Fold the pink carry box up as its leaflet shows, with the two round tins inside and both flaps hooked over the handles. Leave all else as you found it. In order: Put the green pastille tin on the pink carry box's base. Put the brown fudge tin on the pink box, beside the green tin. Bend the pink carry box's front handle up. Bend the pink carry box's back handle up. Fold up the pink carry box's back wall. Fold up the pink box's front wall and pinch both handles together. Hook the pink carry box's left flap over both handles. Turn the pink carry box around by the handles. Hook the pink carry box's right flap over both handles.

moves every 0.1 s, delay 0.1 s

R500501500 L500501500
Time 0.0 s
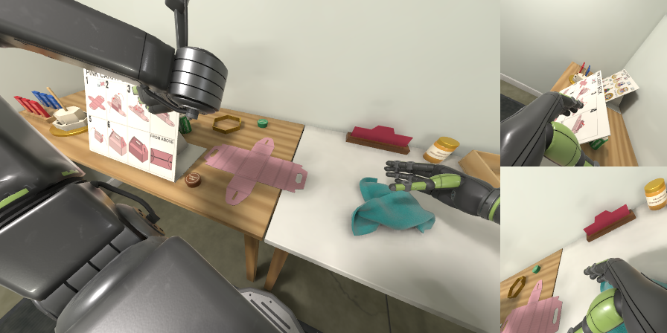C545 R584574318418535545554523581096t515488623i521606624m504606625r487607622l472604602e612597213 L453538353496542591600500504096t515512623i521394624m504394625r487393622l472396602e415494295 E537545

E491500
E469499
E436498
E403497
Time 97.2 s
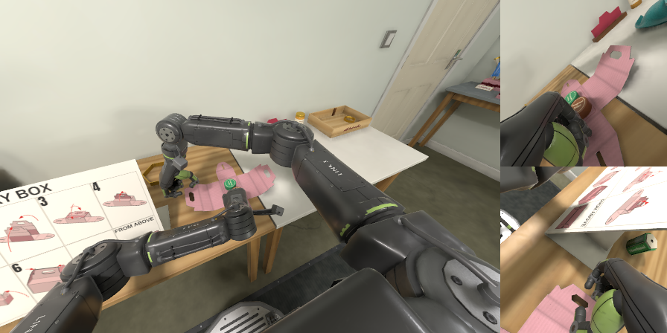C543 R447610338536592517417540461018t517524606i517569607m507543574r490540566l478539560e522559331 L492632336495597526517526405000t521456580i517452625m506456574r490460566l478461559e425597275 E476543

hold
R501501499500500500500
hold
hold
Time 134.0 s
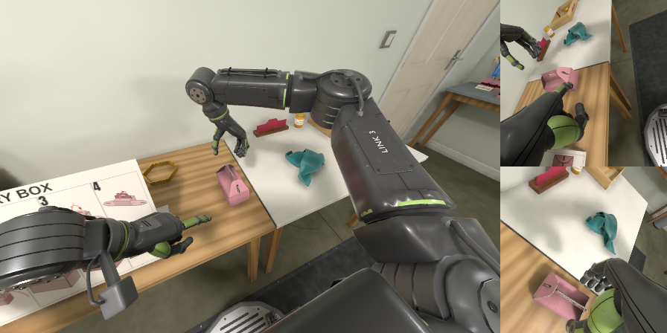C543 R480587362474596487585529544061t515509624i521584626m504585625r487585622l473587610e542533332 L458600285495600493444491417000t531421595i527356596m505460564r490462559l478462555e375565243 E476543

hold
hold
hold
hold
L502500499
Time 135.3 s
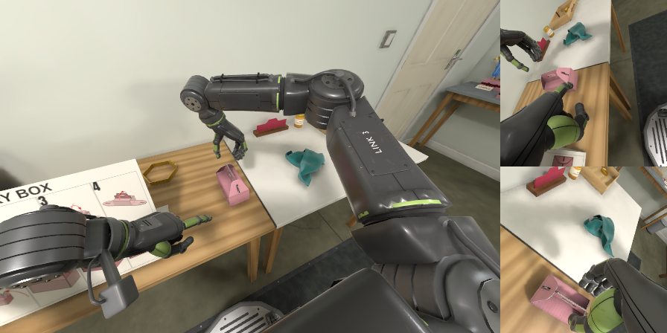C543 R479592362483598491587520545041t515519624i521575626m504574625r487575622l473578610e539534332 L458600285495600493444491417000t531421595i527356596m505460564r490462559l478462555e375564243 E476543

R498529500507500487500t500509500i500494500m500495500r500494500l500490500e472506496
R499531499505500491500t500502500i500493500m500495500r500494500l500495500e479511498
R500531499t500503500m500497500l500495500
R501530499501500499500t500502499i500496499m500498500
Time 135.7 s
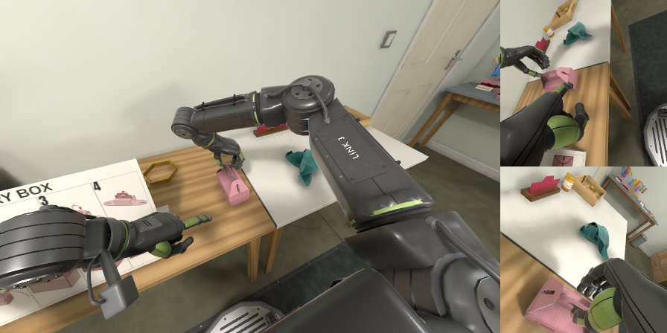C543 R479606363500600500589501546024t515526624i521565626m504566625r487566622l473569609e527538331 L458600285495600493444491417000t531421595i527356596m505460564r490462559l478462555e375564243 E476543

R502527499t500509498i500495498m500497499
R501524499500500500500t500502500i500499500m500499500
R501518499t500505499i500498499m500498499e498514502
R501513499t499496501i500503501m500501500
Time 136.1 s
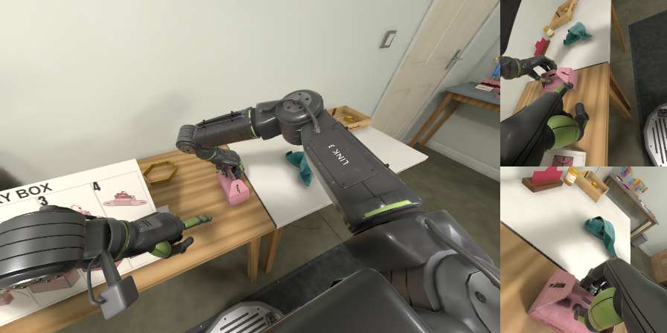C543 R479616363500600500589500546017t515531624i521562625m504564625r487565622l473567609e526545332 L458600285495600493444491417000t531421595i527356596m505460564r490462559l478462555e375564243 E476543

R501509500t500498500
R501507500t500497501m500501501
R501505499
hold
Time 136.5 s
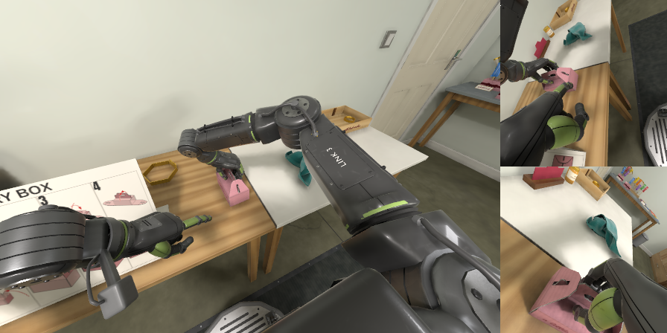C543 R479618363500600500589500546019t515531624i521564625m504564625r487565622l473567609e526546332 L458599285495600493444491417000t531421595i527356596m505460564r490462559l478462555e375564244 E476543

Rt500498501
Rt500497501
Rt500490501i500506500m500506500r500506500l500506500
R501501499t501478501i500515500m500514500r500514500l500514500
R501496499t501476501m500514500r500514500l500514500
R501490499t501480500
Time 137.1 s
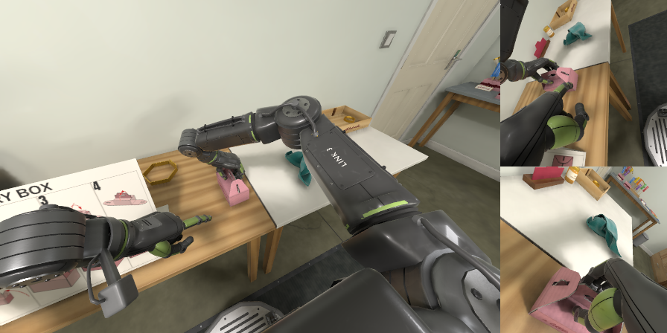C543 R479618363500600500589500546040t515519625i521573626m504573626r487574622l473576610e526546332 L458599285495600493444491417000t531421595i527356596m505460564r490462559l478462555e375564243 E476543

R501485499t500497500
R501480499t499505500
R501475499
R501469499
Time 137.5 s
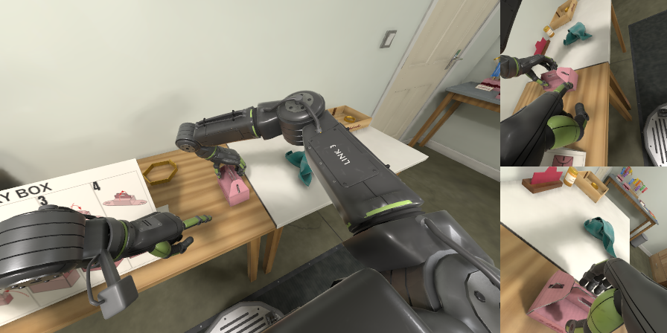C543 R479612363500600500589500546055t515510625i521579626m504579626r487580622l473582609e527543332 L458599285495600493444491417000t531421595i527356596m505460564r490462559l478462555e375564243 E476543

R501464499e501478496
R501461500e501477495
R500462500e500479494
R500468499e500482494
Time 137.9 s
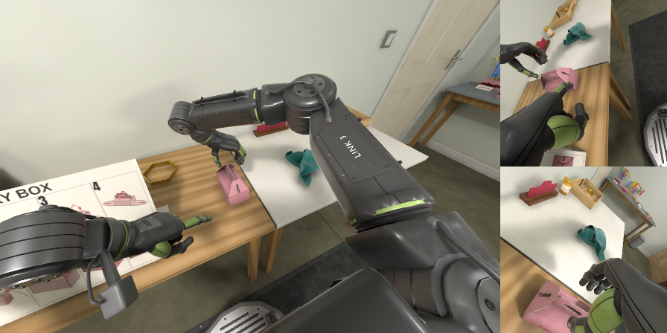C543 R479595363500600500589500546051t515514625i521579626m504579626r487580622l473582609e528533330 L458600285495600493444491417000t531421595i527356596m505460564r490462559l478462555e375565243 E476543

R501474499e499483494
R501485500e498488496
hold
R501501499
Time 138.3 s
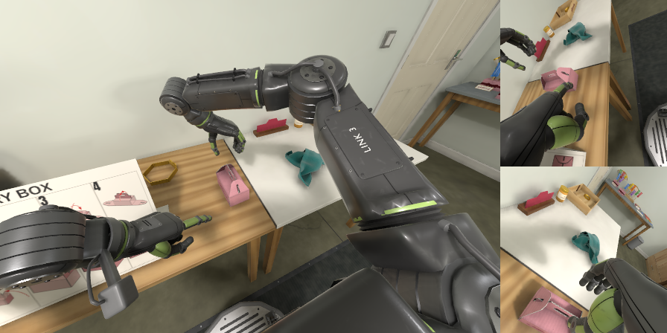C543 R479586363500600500589500546051t515514625i521579626m504579626r487580622l473582609e528528328 L458600285495600493444491417000t531421595i527356596m505460564r490462559l478462555e375564243 E476543

hold
hold
hold
hold
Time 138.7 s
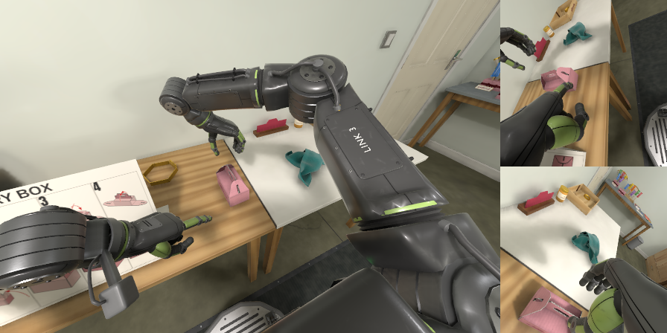C543 R479586363500600500589500546051t515514625i521579626m504579626r487580622l473582609e528528328 L458600285495600493444491417000t531421595i527356596m505460564r490462559l478462555e375565243 E476543

hold
hold
hold
hold
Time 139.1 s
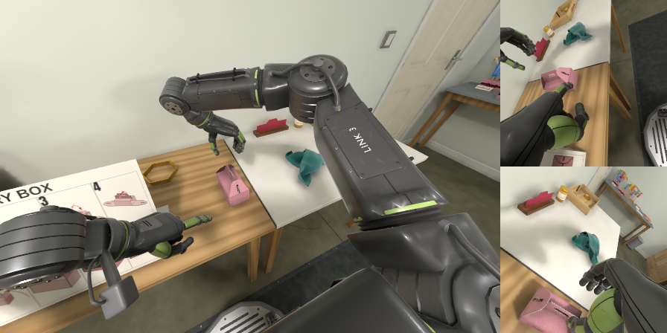C543 R479586363500600500589500546051t515514625i521579626m504579626r487580622l473582609e528528328 L458600285495600493444491417000t531421595i527356596m505460564r490462559l478462555e375565243 E476543

hold
hold
hold
hold
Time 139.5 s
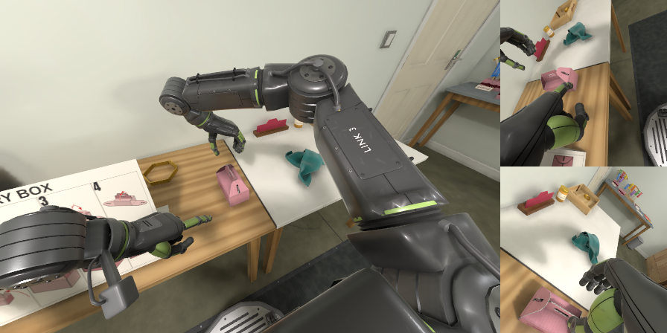C543 R479586363500600500589500546051t515514625i521579626m504579626r487580622l473582609e528528328 L458600285495600493444491417000t531421595i527356596m505460564r490462559l478462555e375565243 E476543

done
